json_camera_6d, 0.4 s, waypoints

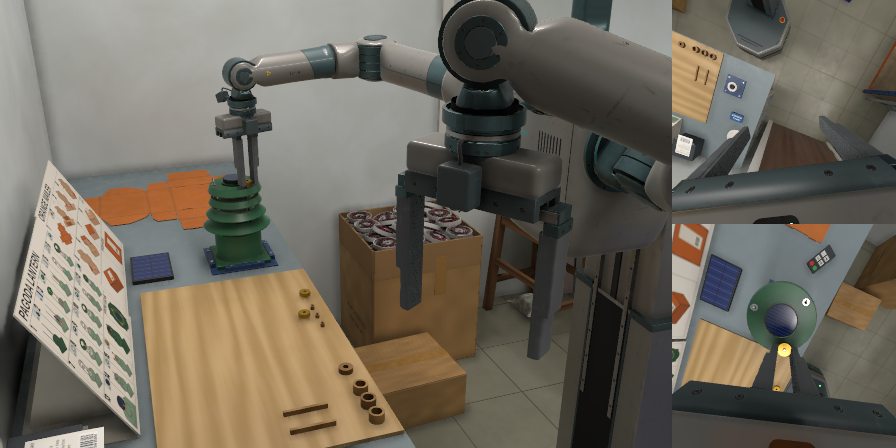R -217 -110 1718, 2 93 37, 83 -23 51, 22. L 128 88 658, 2 93 38, 75 24 -62, 128. Base. Camera 770, -2 -93 -38
{"right": {"position": [-0.217, -0.110, 1.718], "rotation": [-0.555, -0.299, 0.776, 0.832, -0.227, 0.507], "gripper": 0.022}, "left": {"position": [0.128, 0.088, 0.658], "rotation": [0.664, -0.290, 0.689, 0.748, 0.238, -0.620], "gripper": 0.128}, "base": [0.000, 0.000, 0.000]}

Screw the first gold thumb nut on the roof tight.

{"right": {"position": [-0.221, -0.110, 1.717], "rotation": [0.099, -0.373, 0.922, 0.995, 0.015, -0.100], "gripper": 0.000}, "left": {"position": [0.128, 0.088, 0.658], "rotation": [0.664, -0.291, 0.689, 0.748, 0.239, -0.619], "gripper": 0.128}, "base": [0.000, 0.000, 0.000]}
